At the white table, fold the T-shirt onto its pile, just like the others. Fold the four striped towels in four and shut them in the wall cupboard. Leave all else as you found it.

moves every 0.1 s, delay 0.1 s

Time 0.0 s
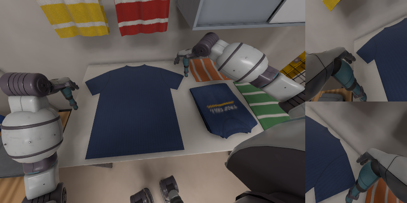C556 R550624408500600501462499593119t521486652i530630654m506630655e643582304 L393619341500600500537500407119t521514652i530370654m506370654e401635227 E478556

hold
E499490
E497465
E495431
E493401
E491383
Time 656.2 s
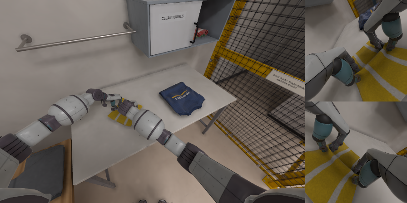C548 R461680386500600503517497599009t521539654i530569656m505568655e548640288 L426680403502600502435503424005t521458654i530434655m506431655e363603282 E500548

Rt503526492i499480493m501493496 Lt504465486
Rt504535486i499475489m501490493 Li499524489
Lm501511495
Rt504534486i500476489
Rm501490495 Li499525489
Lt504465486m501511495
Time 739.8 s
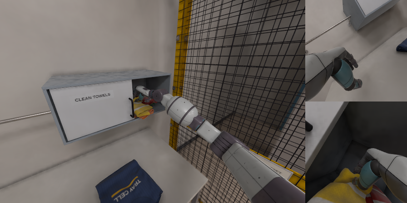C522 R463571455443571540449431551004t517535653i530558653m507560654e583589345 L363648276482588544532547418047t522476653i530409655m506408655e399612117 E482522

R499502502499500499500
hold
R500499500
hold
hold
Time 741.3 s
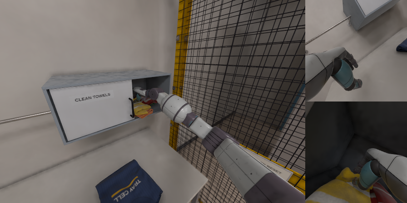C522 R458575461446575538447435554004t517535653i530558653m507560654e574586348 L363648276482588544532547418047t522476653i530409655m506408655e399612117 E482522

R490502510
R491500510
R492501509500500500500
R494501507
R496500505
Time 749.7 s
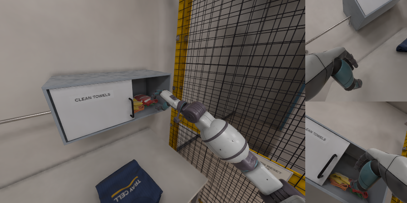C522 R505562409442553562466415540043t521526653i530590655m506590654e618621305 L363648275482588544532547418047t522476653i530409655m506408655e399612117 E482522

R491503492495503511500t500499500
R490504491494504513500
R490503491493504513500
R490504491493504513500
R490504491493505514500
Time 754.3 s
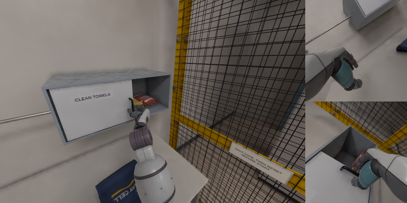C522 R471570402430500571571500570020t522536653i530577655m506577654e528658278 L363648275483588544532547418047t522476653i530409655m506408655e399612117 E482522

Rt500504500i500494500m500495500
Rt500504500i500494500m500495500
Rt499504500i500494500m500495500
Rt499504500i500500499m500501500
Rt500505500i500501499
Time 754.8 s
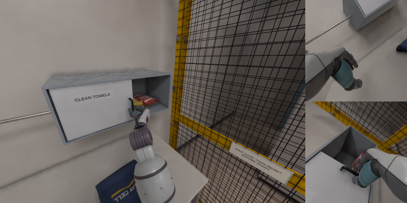C522 R471570402430500571571500570008t521542653i530570655m506570655e528658278 L363648275482588544532547418047t522476653i530409655m506408655e399612117 E482522

Rt500503499i500495499m500497499
Rt501511496i500487497m500493498
Rt502518493i499482494m501490497
Rt503521492i499482493m501492496
Rt502522492m501492497
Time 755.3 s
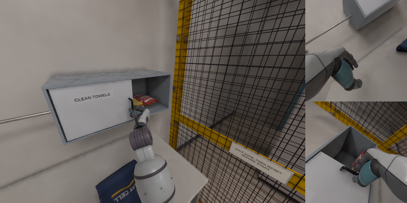C522 R471571402430500571571500570002t522545652i530567655m506568654e528658278 L363648275483588544532547418047t522476653i530409655m506408655e399612116 E482522

Rm500493497
hold
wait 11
R503500500e508500504
R507500503e517499510
R513500507e528498516
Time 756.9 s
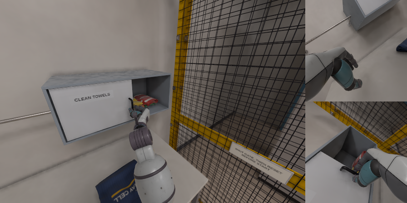C522 R471570402430500571571500570002t521545653i530567655m506568654e531658280 L363648275483588544532547418047t522476653i530409655m506408655e400612117 E482522

R518500511e538496522
R521501514e543494524
R522501515e544492523
R522501514e545490522
R521501514e543489520
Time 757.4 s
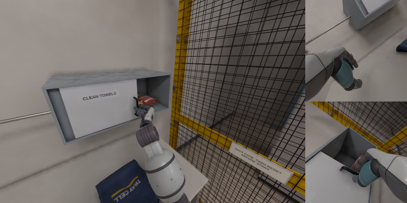C522 R479570409430500571571500570002t521545653i530567655m506567654e552654292 L363648275483588544532547418047t522476653i530409655m506408655e399612117 E482522

R521501514e533491515
R522501514e523494509
R522501515e519495506
R521501515e518495506
R521501514e517495505
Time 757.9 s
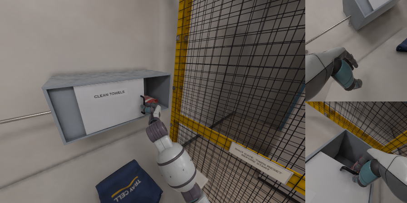C522 R490570416430500571571500570001t521545653i530566655m506567654e564651297 L363648275483588544532547418047t522476653i530409655m506408655e399612117 E482522

R522501514e516495505
R521501514e516495504
R522501515e516495504
R522501515e516494504
R521502515e516494504
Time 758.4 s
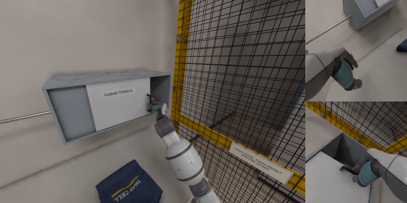C522 R501570424429500571571500571001t522545652i530566654m506567654e573648300 L363648275483588544532547418047t522476653i530409655m506408655e399612117 E482522

R521502514e515494504
R521502514e515494504
R522501515e515493504
R522501515e515493503
R522502515e515493503
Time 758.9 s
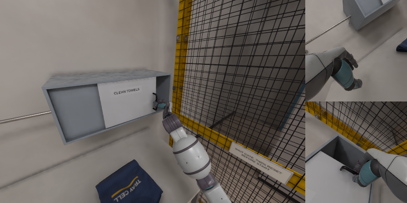C522 R511570432429500571571500571000t522546652i530565654m506566654e580645302 L363648275483588544532547418047t522476653i530409655m506408655e400612117 E482522

R521502514e515493503
R522502514499501500500e514493504
R522502515e514493503
R522502515
R522502514
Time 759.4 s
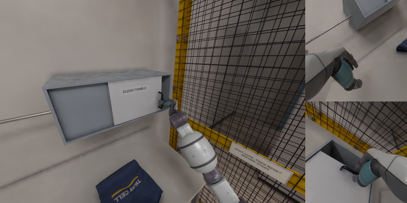C522 R520570439430500571571500570000t522547652i530565654m506566654e587641304 L363648276483588544532547418047t522476653i530409655m506408655e400612117 E482522

R522502514
R522502514
R521502514e516491503
R520502513
R516502510
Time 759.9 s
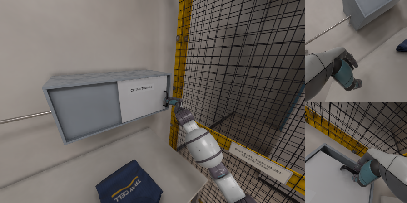C522 R530570446430500571571500570000t522547652i530565654m506565653e594637306 L363648275483588544532547418047t522476653i530409655m506408655e400612117 E482522

R511502506
hold
R504501501
hold
hold
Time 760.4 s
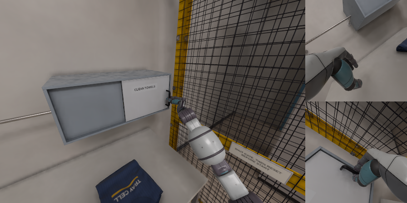C522 R533570448430500571571500570000t522548652i530565654m506565653e595636307 L363648275483588544532547418047t522476653i530409655m506408655e400612117 E482522

R504502501
R506502502
R505502502
hold
hold
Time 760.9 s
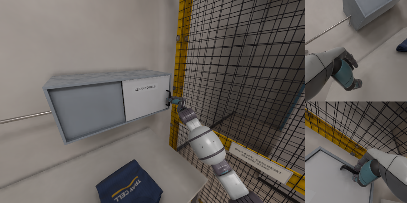C522 R534570449430500571571500570000t522547652i530565654m506565653e595636307 L363648276483588544532547418047t522476653i530409655m506408655e400612117 E482522

R503501501t501514495i499490496m500497498
R502501501t500505499i500497499m500499500
Rt500499500i500501500m500501500
hold
Ri500501500m500502500
Rt500501499i500501500
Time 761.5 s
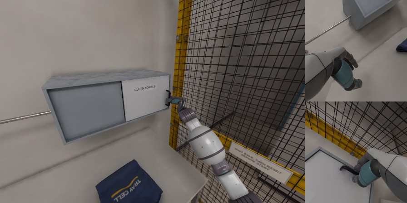C522 R534570449430500571571500570002t522544653i530566654m506566653e595636307 L363648275483588544532547418047t522476653i530409655m506408655e399612117 E482522

Rt500499499i500503500m500503500
Rt500494500i500509500m500509500
Rt499488501i500513501m500513501
Rt499484500i500515500m500514501
Rt500487500i500513500m500513501
Rt500490500i500511500m500511500
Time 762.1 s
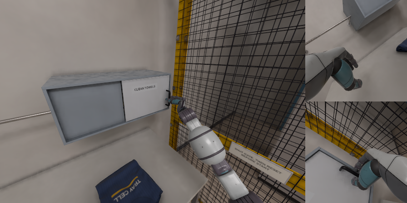C522 R534570449430500571571500570031t521530653i530582654m506582654e595636307 L363648275482588544532547418047t522476653i530409655m506408655e399612117 E482522

Rt500496501m500507500
Rt500499501
Rt500501500
hold
Rt500501500
hold
R501500499
R504500496
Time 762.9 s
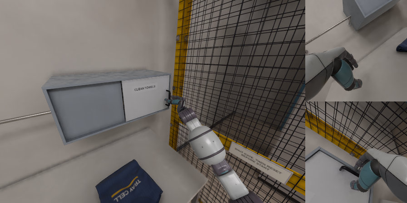C522 R534570449430500571571500570045t521525653i530590655m506591654e595636306 L363648275483588544532547418047t522476653i530409655m506408655e399612117 E482522

R509501491
R516502483
R521502477e525502480
R521502474500500499500e528500478
R519503474499500498500
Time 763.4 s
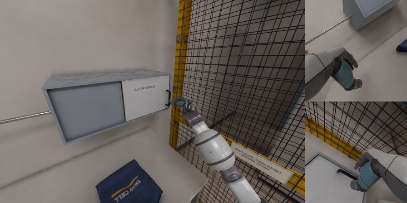C522 R542571439430501572572500570045t521525653i530590655m506591654e605637298 L363648275483588544532547418047t522476653i530409655m506408655e399612117 E482522

R514506474497500498500
R509508475496500497500
R504506485
R501502495499500499500
hold
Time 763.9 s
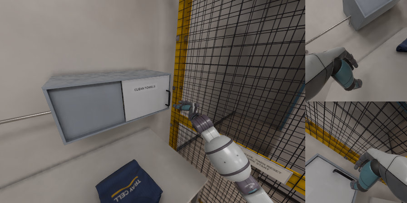C522 R547574429431506572572500569045t521525653i530590655m506591654e612637290 L363648276483588544532547418047t522476653i530409655m506408655e399612117 E482522

hold
hold
hold
R500507487498501498500t500496500i500504500m500504500e508501491
R499514473496501496500t500493500i500507500m500507500e512503481
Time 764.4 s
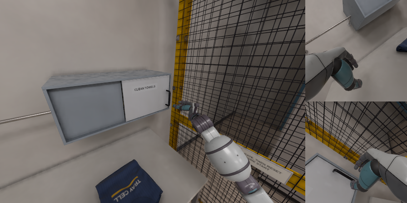C522 R547575427431508572572500569046t521525653i530591655m506592654e614637289 L363648275483588544532547418047t522476653i530409655m506408655e399612117 E482522

R495519466496501496500t500490500i500510500m500510500e509507476
R491520466496501496500t500489500i500511500m500510500e505509476
R486525468496501496500t500489500i500511500m500511500e500511477
R483524471496500497500t500489500i500511500m500511500
R485519478497500497500t500489500i500510500m500511500
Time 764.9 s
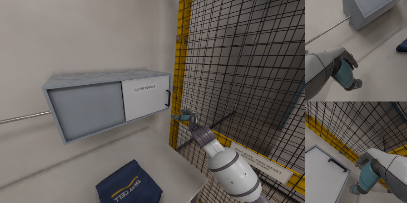C522 R541589409434519572574500568083t521507653i530610655m506610654e615643276 L363648275483588544532547418047t522476653i530409655m506408655e399612117 E482522

R490512485498500498500t500489500i500510500m500511500
R495506493t500489500i500510500m500510500
R498503498t500489500m500510500
Rt500490499i500510499m500510500
Rt501493499i500509499m500508500
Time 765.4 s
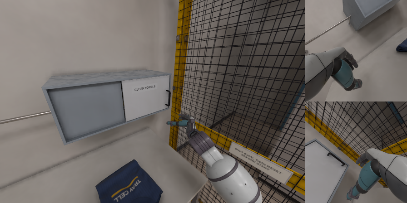C522 R539591406434521572574500567114t521490653i530624655m505625655e614645273 L363648275483588544532547418047t522476653i530409655m506408655e399612117 E482522

hold
hold
Rt500499500
hold
hold
hold
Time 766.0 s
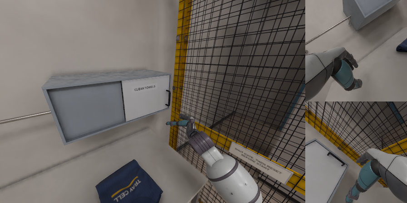C522 R539591406434521572574500568119t522486652i530628654m505630655e614644273 L363648275483588544532547418047t522476653i530409655m506408655e399612117 E482522

hold
E507509
E526532
E552563
E572588
E578594
